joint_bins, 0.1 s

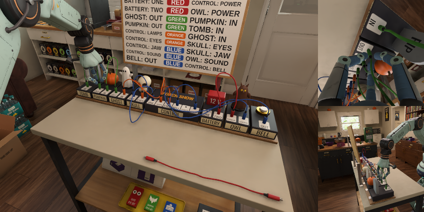R joints -19 35 70 -8 55 26, 595 197 103, 18 0 -98, 98 -5 18, 18, tips 0 -17 147, 14 9 147, -15 8 146. Torso joints 200. Base. Camera -40 -362 491, 77 30 -56, 36 -93 0

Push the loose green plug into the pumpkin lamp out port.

128 128 128 128 128 128 33 128 128 128 128 128 128 128 128 128 128 128 128 128
